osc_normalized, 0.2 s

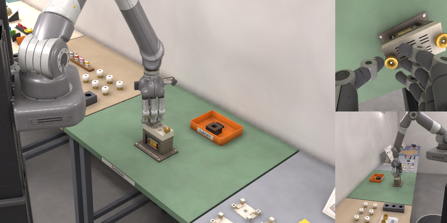R 441 254 132, 0 0 -100, -1 -100 0, 30, tips 0 -25 176, 30 21 177, 0 28 179, -30 20 177. Base. Camera 63 -1297 1123, 24 82 -52, 97 -25 4

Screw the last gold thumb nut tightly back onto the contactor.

[0.000, -0.001, 0.002, 0.001, -0.001, 0.712, 0.57, 0.000, 0.000, 0.000, 0.000, 0.009, 0.000, 0.000, -0.017, -0.006, 0.000, 0.009, 0.000, 0.000, 0.000, 0.000]
